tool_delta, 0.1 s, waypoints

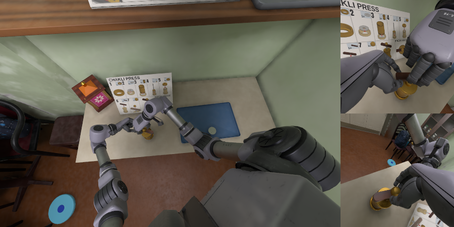R -160 739 183, 1 100 0, -86 1 -52, 30, tips 16 25 124, 22 70 126, 5 69 126, -12 42 60, -27 39 54. L -209 764 196, 69 70 -21, -15 -14 -98, 6, tips 15 -33 123, 22 -62 125, 5 -45 63, -12 -43 56, -28 -40 51. Base. Camera 913, 0 93 36, 100 0 0

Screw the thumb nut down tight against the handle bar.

R500501499499500443493t499505500i499494500m500495500r500498506l500498506 L501500499500500500494t508467484i497533483m500500500r500500500l500501501 B500500500
